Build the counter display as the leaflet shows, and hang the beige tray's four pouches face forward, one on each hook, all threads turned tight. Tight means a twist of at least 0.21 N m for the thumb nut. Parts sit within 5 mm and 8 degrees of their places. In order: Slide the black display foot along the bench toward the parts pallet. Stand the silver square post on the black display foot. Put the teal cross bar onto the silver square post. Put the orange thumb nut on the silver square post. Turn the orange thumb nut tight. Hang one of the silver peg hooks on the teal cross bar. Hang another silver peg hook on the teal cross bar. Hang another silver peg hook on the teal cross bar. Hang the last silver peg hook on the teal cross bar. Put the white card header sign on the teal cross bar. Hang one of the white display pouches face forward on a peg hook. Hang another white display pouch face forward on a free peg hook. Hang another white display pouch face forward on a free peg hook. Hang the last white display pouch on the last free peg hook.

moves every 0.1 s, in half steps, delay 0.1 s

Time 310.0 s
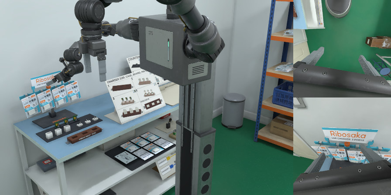C522 R351657706424548543543487590110e419581727 L454586503500600501554500416110e517511500

done
